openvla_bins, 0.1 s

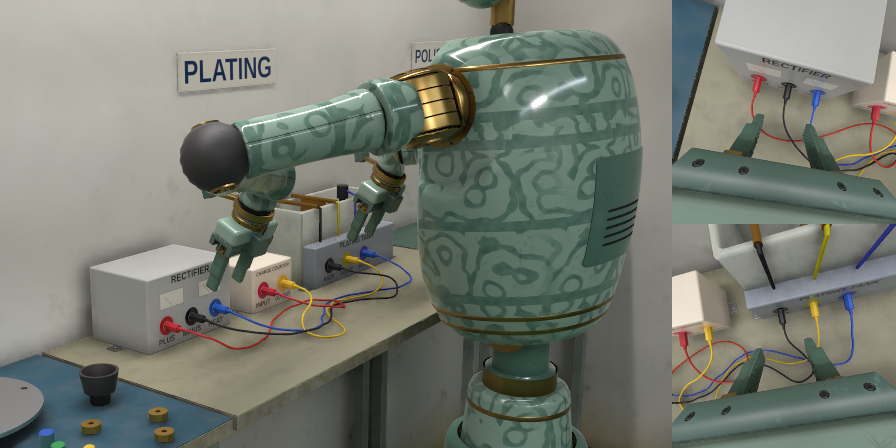R 54 16 1948, -37 82 44, 57 -18 81, 56. L -188 93 1607, -37 82 44, 57 -17 81, 55. Base. Camera 578, 1 -97 -22

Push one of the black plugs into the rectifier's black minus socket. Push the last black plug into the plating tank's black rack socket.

133 124 124 129 128 130 139 133 124 124 129 128 130 141 128 128 128
